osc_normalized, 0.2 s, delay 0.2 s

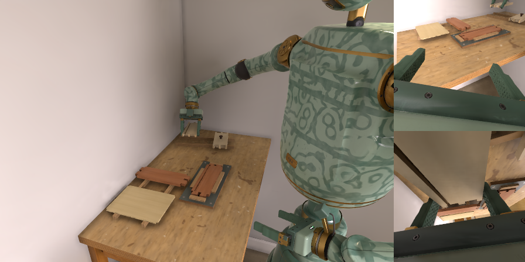R 376 -534 933, 18 55 -82, -94 34 3, 70. L 253 120 962, 54 -82 -18, -83 -49 -26, 110. Base. Camera 535 607 1477, -15 -90 -42, -98 17 -2

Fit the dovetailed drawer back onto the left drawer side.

[0.008, 0.192, 0.027, 0.073, 0.156, -0.096, -0.08, 0.000, 0.000, 0.000, 0.000, 0.000, 0.000, -1.00, 0.000, 0.000, 0.000]
